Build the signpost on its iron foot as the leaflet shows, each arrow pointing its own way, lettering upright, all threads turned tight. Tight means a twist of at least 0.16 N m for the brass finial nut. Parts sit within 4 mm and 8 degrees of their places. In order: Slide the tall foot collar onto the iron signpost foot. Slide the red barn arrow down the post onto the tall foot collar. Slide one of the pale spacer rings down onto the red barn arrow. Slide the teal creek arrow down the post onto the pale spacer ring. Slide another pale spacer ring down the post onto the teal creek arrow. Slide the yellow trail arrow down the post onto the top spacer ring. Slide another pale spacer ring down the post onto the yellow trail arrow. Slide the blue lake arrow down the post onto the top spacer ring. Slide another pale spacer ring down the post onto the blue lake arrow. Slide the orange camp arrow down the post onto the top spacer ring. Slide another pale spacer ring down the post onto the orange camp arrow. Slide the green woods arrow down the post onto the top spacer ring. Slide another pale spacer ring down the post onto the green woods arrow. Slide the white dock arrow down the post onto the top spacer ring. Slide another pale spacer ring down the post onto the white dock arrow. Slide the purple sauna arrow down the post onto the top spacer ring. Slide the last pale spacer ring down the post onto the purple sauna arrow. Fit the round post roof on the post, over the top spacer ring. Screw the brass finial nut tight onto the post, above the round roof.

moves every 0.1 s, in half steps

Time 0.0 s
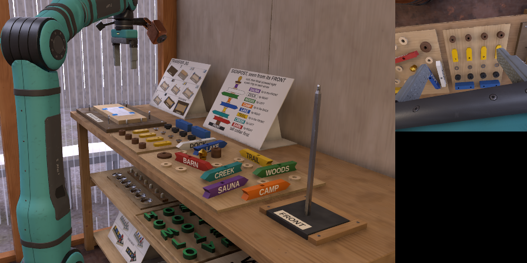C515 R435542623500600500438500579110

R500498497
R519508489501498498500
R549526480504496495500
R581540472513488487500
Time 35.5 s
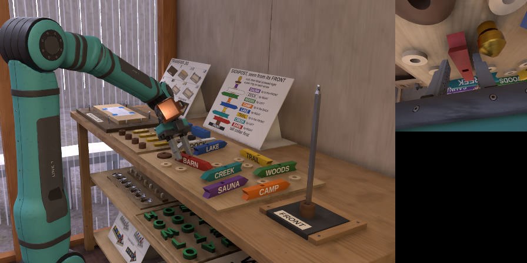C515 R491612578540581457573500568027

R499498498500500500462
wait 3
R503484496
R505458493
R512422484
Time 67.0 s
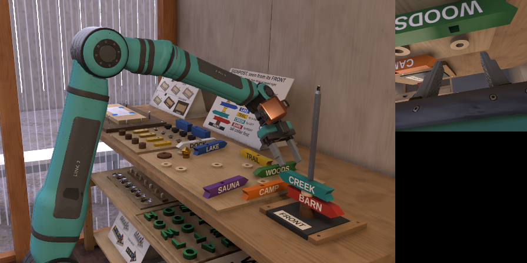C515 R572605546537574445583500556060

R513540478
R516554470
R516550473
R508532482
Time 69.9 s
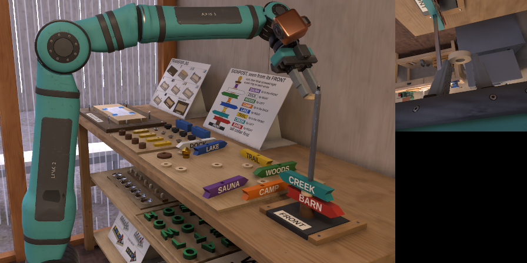C515 R571542501535575444585500552032

R483394372
R484422376
R484452389
R487480416
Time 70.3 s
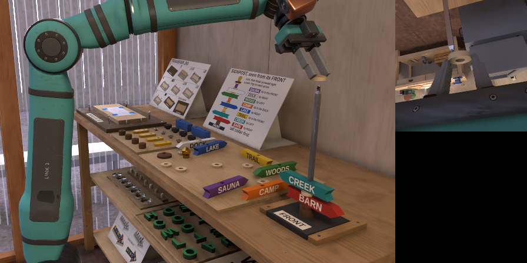C515 R569530481534575444586500551032

R490492452
hold
hold
hold
R497506500497500500500
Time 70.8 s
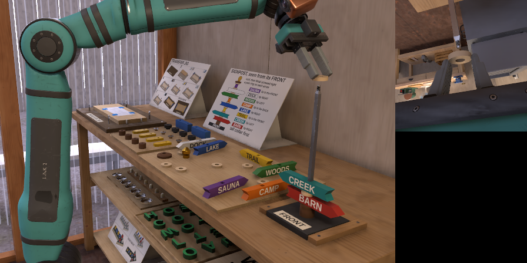C515 R568530477534575443586500551032

R499514501497500503500
R499526501
R499532501497500503500
R497538500
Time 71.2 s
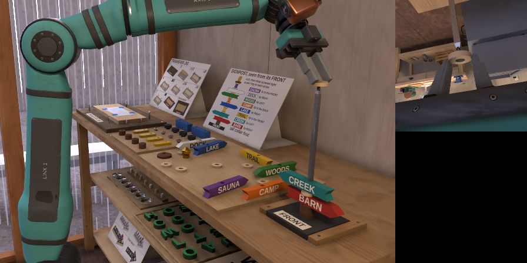C515 R569534477533574442586502551032

R494540500
R496548501
R496556501
R499568499
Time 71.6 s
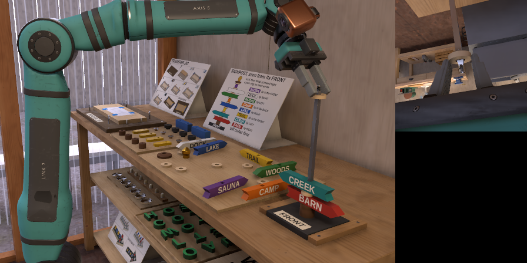C515 R568542478533574442586502551032

R496574499
R496580499
R496588499
R496594499
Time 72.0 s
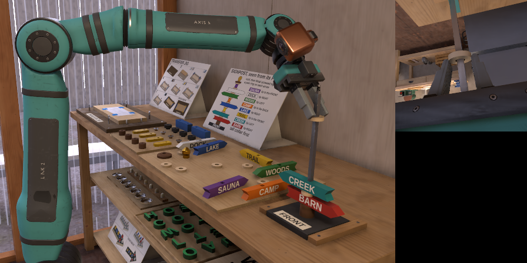C515 R568555478533574442586502551032

R499600499
R499608499
R497614500
R497612500
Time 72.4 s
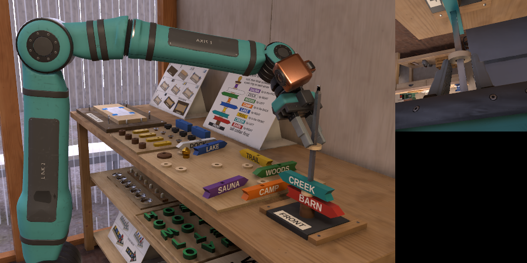C515 R569572478533574442586502551032

R496606499
R496586499
R497564500
R497534500
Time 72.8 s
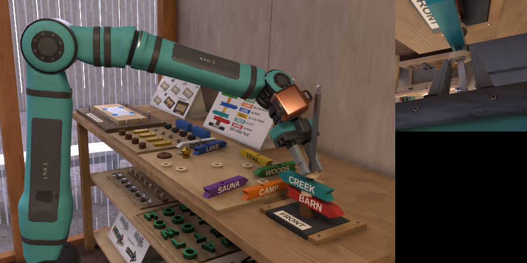C515 R568588478533574441586502551032

R497516500
hold
hold
R497498500500500500526
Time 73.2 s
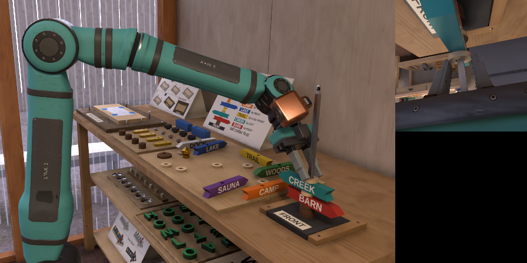C515 R568590477533574441586502551032

hold
hold
R497496500
R496492504
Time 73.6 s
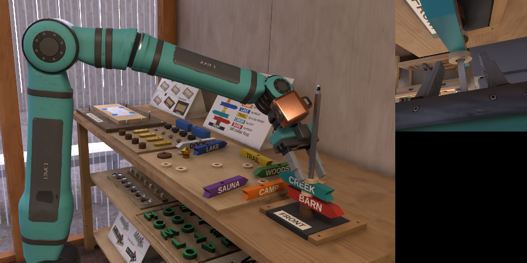C515 R568591477533574441586502551058

R487478527503500497500
R477464559
R466458602504500496500
R462464632
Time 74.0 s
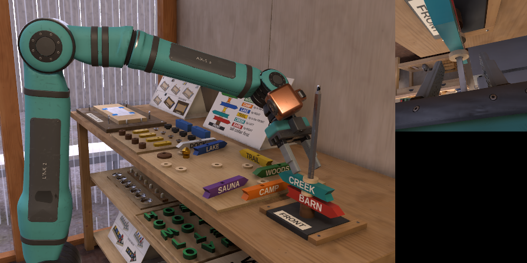C515 R566587483534574442586501551058

R460478652504500501500
R462488660507502504500
R464498663510502507500
R466506665511502506495
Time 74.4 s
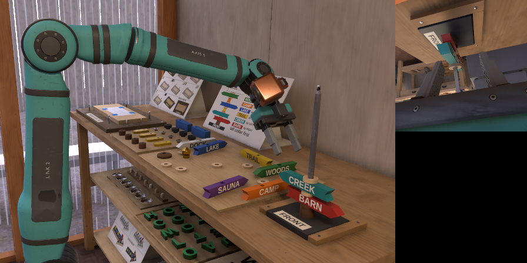C515 R560584510533576444586500551058

R466512665511500506500
R466516665511500506492
R466518666512502507500
R468524666512502508500
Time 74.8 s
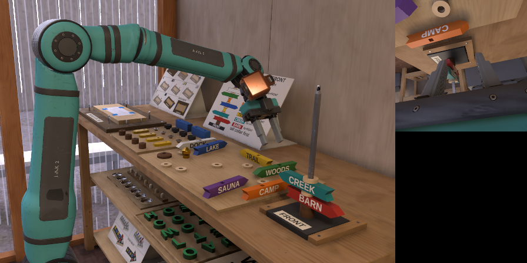C515 R554586537530580448586500550046

R469526664512502508500
R470530663511500506500
R470534661511502506500
R472540661511502506500
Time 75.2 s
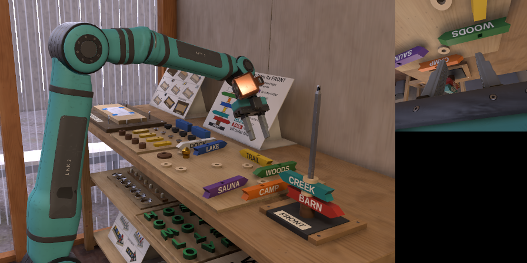C515 R550591564527584453587500549046

R474548656
R478554642507500505500
R486564608
R494564572
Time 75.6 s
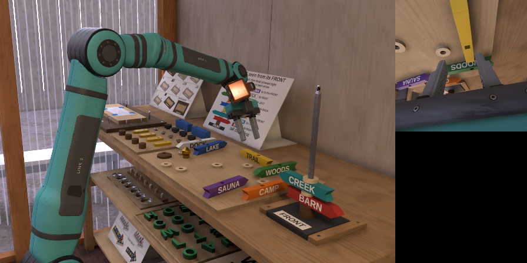C515 R546599588525586455587500549046

R499548535
R500526516
hold
hold
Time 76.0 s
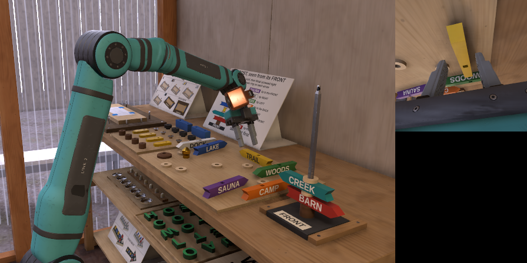C515 R546605593525586456587500549046

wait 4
R500498497
hold
hold
R505516488
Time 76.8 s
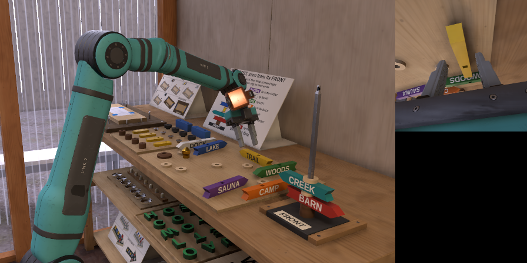C515 R546606593524587456587500549046

R510536478502502499500
R513548473
R513544475
R507528484500502500500
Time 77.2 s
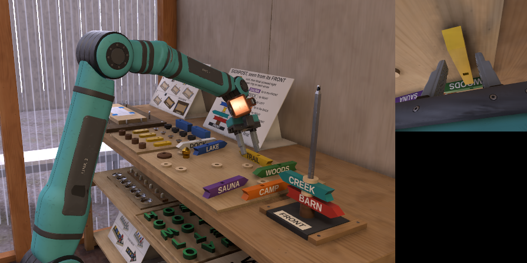C515 R548612590524587457588500548046

hold
hold
hold
hold
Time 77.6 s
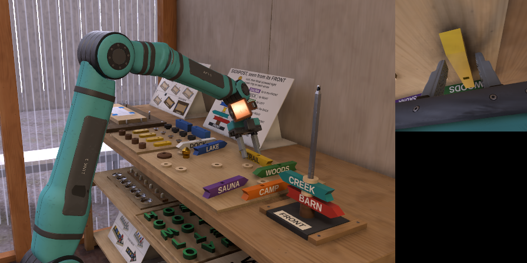C515 R549614589524587456588500547046

R500496497500500500460
R500496497500500500460
R500498497500500500466
R499498498
R499484496
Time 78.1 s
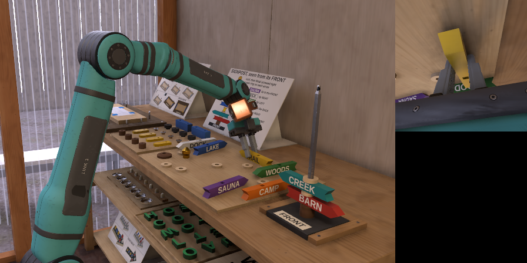C515 R549614588524587456588500547021

R499456490
R502422475500498500500
R503392452500494500500
R508376430500486500500
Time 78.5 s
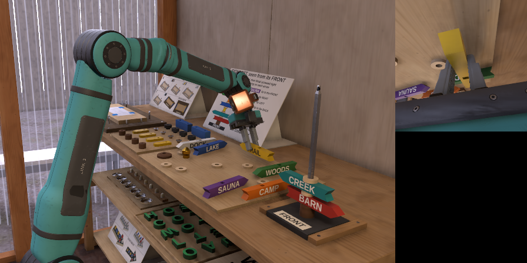C515 R549605585524587456587500548021

R508372408500474500500
R512378399500462500500
R512386395499450498500
R513394392501444497500
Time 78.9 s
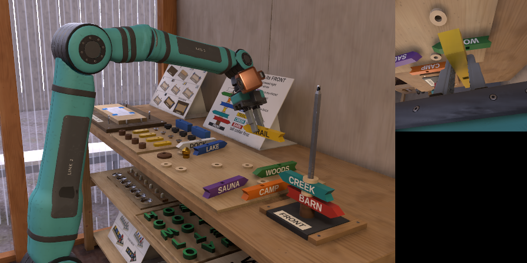C515 R551585570531587462577500564021

R513400391501440497500
R513404388501438497500
R514408386499438498500
R511410385499438498500
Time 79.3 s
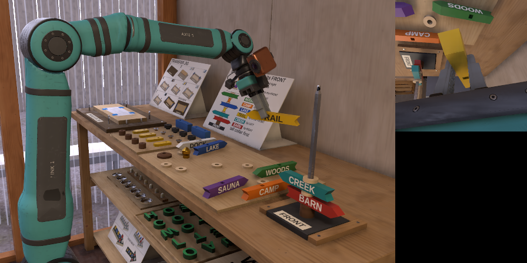C515 R554569552542587475550500586021

R511412385500438498500
R509414383500438498500
R510416382500438498500
R509418380500438498500
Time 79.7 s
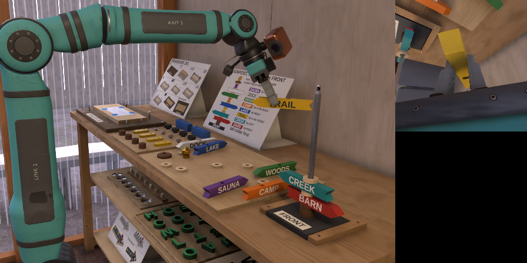C515 R555555533548587492517500599021

R510418380498438498500
R508422377499438498500
R509424376499438497500
R507428374499440497500
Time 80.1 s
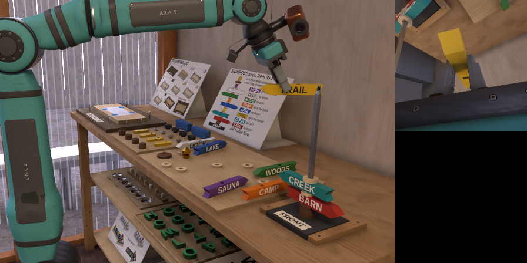C515 R557542513548587510481499598021

R508430369499444497500
R506438365498452499500
R508446361500464500500
R507460368500476500500
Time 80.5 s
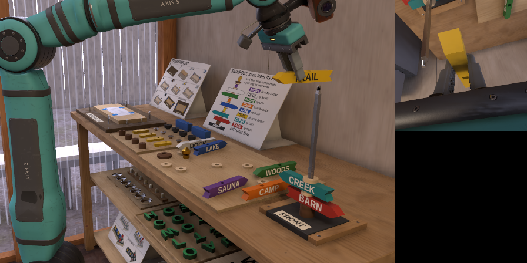C515 R559532491544587523454500589021

R506478384
R503492417
R501498453
R498498481
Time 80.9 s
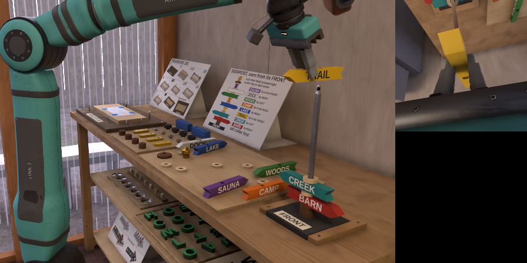C515 R560530476543587526449499586021

hold
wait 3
R496498501
R495498504
hold
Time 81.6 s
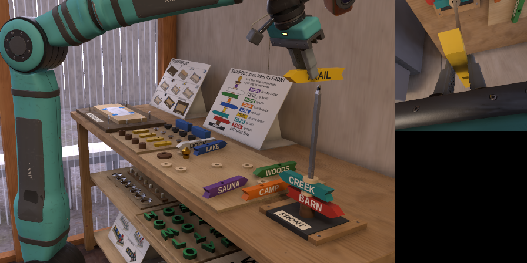C515 R560530474543587525449500586021

hold
hold
hold
R497506500
R496514501
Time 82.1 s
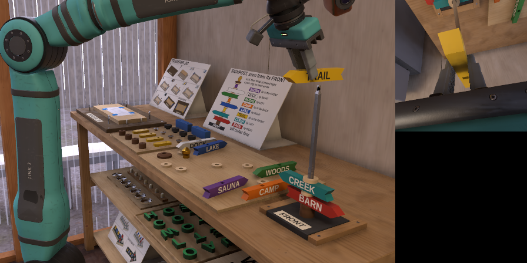C515 R560530475543587525449500586021

R496526501
R496530501
R497536500
R497540500
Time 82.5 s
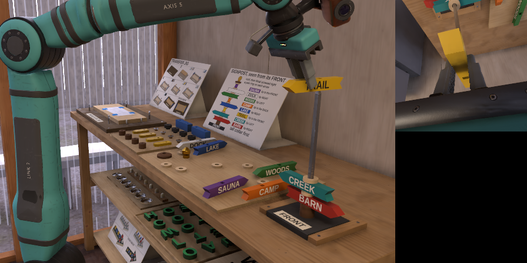C515 R560536475543587526449499586021

R497546500
R497554500
R496562501
R496568501
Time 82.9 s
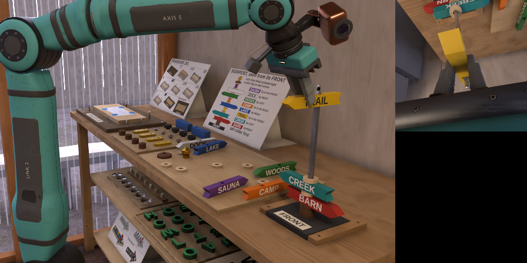C515 R560546475543587526449499586021

R496576501
R496582501
R497590500
R497596500
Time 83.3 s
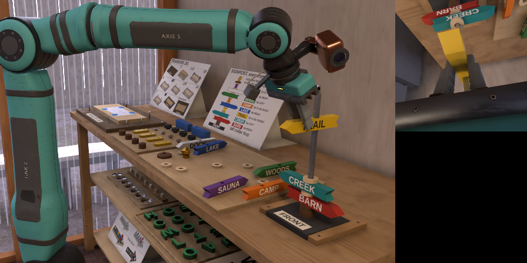C515 R560558475543587526449499586021

R497602500
R497606500
R497606500
R497598500
